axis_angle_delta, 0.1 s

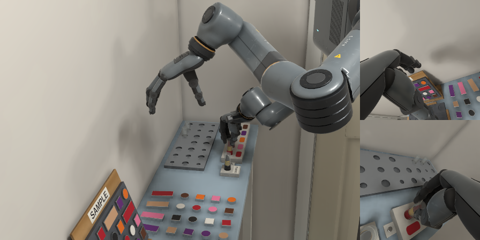R 332 -292 57, 3 -7 -100, 40 -92 8, 9, tips 13 35 122, 25 61 125, 6 62 125, -14 43 56. L 514 75 363, 0 0 -100, -100 0 0, 96, tips 17 13 122, 29 -106 123, 6 -107 125, -18 -107 121. Base. Camera 552 1168 821, -4 -91 -42, -100 6 -4

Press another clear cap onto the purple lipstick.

right position: 0.0 0.0 0.7; rotation: 0.68 -0.13 0.72 0.1; gripper: 0.0; thumb: 1.1 4.1 -2.4; index: -0.2 -2.4 -1.1; middle: 0.0 -2.3 -1.2; ring: 0.0 0.0 0.0
left position: 0.0 0.0 0.1
base: 0.0 0.0 0.0
